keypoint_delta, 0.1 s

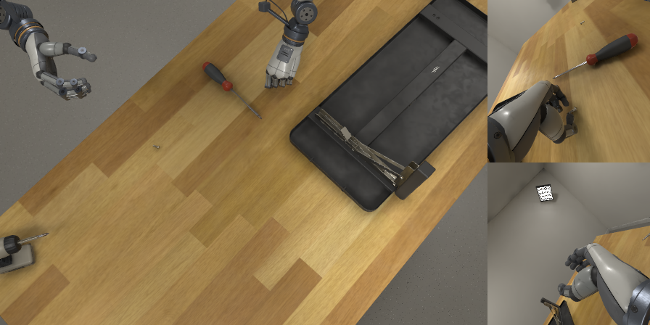R -334 809 477, 98 0 -18, -18 0 -98, 40, tips 15 19 124, 21 74 125, 4 75 126, -12 75 122, -28 77 109. L 53 1199 668, -2 100 0, 47 0 88, 8, tips 17 -31 106, 18 -64 107, 6 -44 73, -10 -40 66, -21 -39 59. Camera 1205, -3 94 33, 100 3 0

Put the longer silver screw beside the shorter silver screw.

R500500500500500505498500496t500500500i500500500m499500500r500500500l500501500 L500509499499500496503500504t500498499i500502499m500500498r500500498l500500498
